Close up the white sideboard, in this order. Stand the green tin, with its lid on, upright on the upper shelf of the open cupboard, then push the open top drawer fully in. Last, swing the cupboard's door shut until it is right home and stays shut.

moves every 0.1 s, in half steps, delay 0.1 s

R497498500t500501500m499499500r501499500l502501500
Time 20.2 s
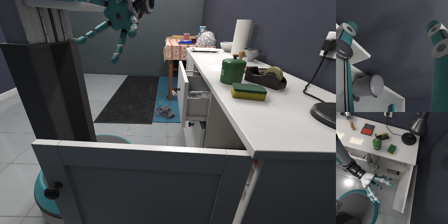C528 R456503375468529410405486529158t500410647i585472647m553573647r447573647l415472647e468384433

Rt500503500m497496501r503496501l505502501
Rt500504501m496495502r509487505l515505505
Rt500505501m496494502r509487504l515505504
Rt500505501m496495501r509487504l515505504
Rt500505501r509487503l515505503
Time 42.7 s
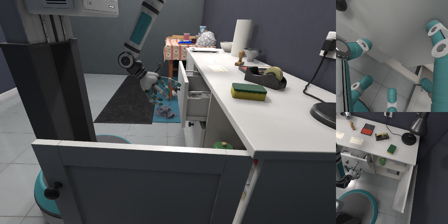C528 R500583455572570501480522404095t500438646i586472647m536550647r475535647l459487647e493445458

R566500498501500487500i502500499
R569498498501500487500i506499498
R566498498501500487500i509498497
R564498499501500487500i511498496
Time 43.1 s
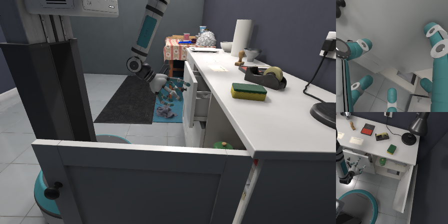C528 R514583455578563502482524405095t500438646i583473648m536550647r475535647l459487647e493447456

R555498499501500490500i510497495
R542498498500500494500i506498496
R528498499i500499499
R520498499i494501503
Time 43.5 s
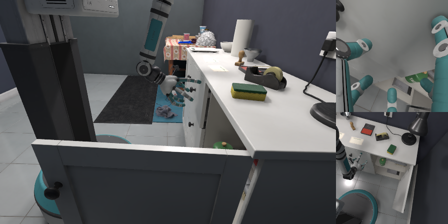C528 R526583455582557502484526405095t500438646i593471643m536550647r475535647l459487647e494448455

R513498498i493502504
Ri489503505
Ri489503505
hold
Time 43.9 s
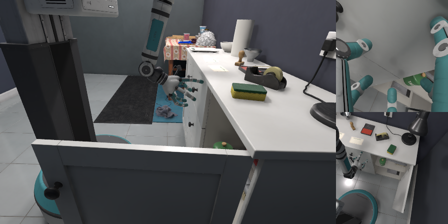C528 R529583455583555501485526405095t500438646i591471645m536550647r475535647l459487647e494448455

Ri491502504
Ri492502503
Ri492502503
R497498500t500498501i474509499m501502500r488517500l481494500
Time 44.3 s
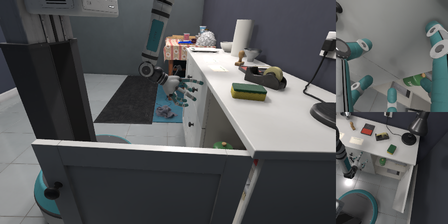C528 R529583455584555501485526405095t500438646i584472648m536550647r475535647l459487647e494448455

R482494499500500506500i473509497m502502500l480494500
R459486492500500508500
R437476480500500508500i496501498m501501500r495506499
R433468460499498507500i503499500
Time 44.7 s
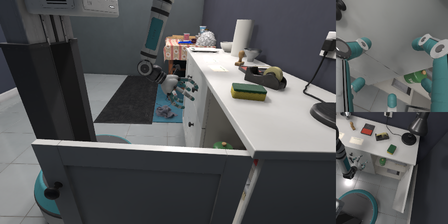C528 R525582454582558501484525405109t500436647i557481646m537551647r465549647l442481647e494446454

R442464436
R458460415500500503500
R470462405501500501500
R477462400501500499500
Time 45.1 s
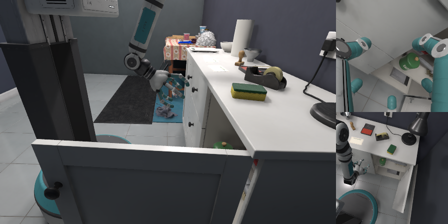C528 R513574441579561502483524404111t500436647i560481646m537551647r463551647l440481647e492439436

R481462399
R481460399
R481460399500498497500
R480462400
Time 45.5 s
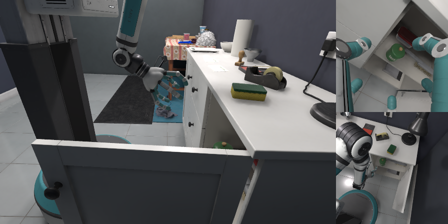C528 R508566419580560502484525404111t500436647i560480646m537551647r463551647l440481647e480429405

R480462400
R483462400
R483462400
R482462402500500497500
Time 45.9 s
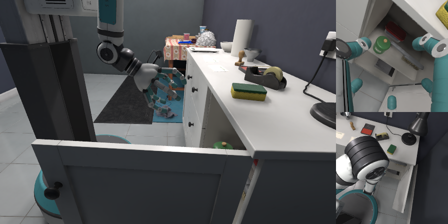C528 R504558397580560503485525404111t500436647i560480646m537551647r463551647l440481647e461419387

R482460402
R482460402
R482460402
R482462402
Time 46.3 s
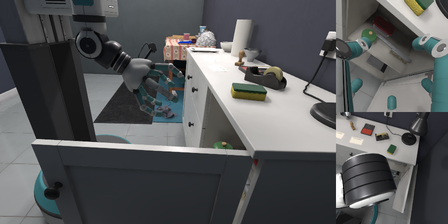C528 R500549375581559503485525404111t500436647i560480646m537551647r463551647l440481647e445411380

R480464400500498497500
R480466400
R479470399500498500500
R479474399500496500500
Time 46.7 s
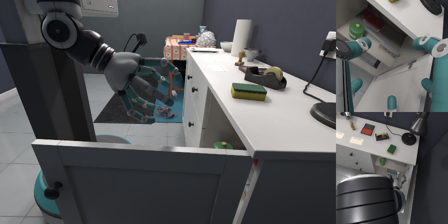C528 R496542352582558504487525404111t500436647i560480646m537551647r463551647l440481647e434408376

R477478398500494500500
R474482398499494501500
R474486398499494501500
R474490398499494501500
